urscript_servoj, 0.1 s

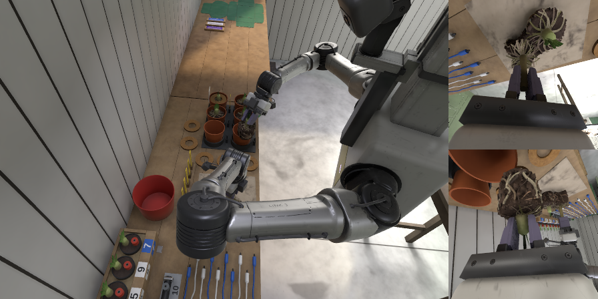R joints 70 58 -82 125 79 -52 -5, 449 -153 202, 21 57 -80, -94 35 0, 20. L joints 102 38 -126 127 80 -62 -101, 383 160 145, 0 0 -100, -17 -99 0, 13. Torso joints 510. Base. Camera 243 640 956, 23 -61 -76, -91 -41 6
servoj([1.2274, 1.0124, -1.4347, 2.1739, 1.3845, -0.8997, -0.0807]) # right
rq_move(200) # right
servoj([1.7852, 0.6602, -2.1965, 2.2243, 1.4025, -1.0801, -1.7584]) # left
rq_move(219) # left
set_torso([0.510])
set_base([0.000, 0.000, 0.0000])

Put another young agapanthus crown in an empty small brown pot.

servoj([1.2111, 1.0700, -1.4189, 2.0924, 1.4749, -0.8785, -0.2202]) # right
rq_move(208) # right
servoj([1.7874, 0.6632, -2.1956, 2.2260, 1.4021, -1.0791, -1.7602]) # left
rq_move(255) # left
set_base([0.000, 0.000, 0.0001])
